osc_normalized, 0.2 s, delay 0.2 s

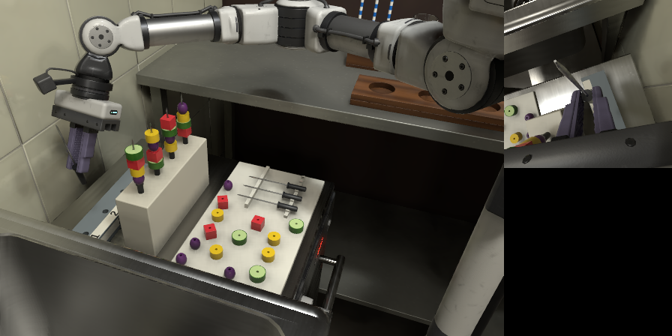R 724 373 196, -16 46 -87, 94 33 0, 13. Base. Camera 54 607 664, 57 -57 -59, -70 -71 1

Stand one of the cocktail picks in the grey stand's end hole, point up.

[0.014, 0.029, -0.181, 0.074, 0.037, 0.089, 0.99, 0.000, 0.000, 0.000]
